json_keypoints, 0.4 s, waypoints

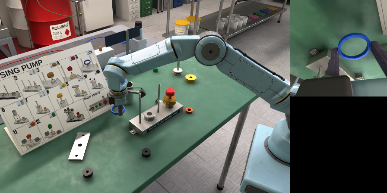R 690 198 55, 0 0 -100, 76 -64 0, 57. Base. Camera 241 816 693, 38 -71 -59, -88 -48 0
{"arm": {"points": [690.0, 197.7, 175.1, 660.3, 222.8, 55.1, 719.4, 173.1, 55.0]}, "base": [0.0, 0.0, 0.000]}

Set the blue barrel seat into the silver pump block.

{"arm": {"points": [636.6, 180.9, 301.3, 606.7, 198.4, 181.4, 665.6, 163.4, 181.2]}, "base": [0.0, -0.1, 0.000]}
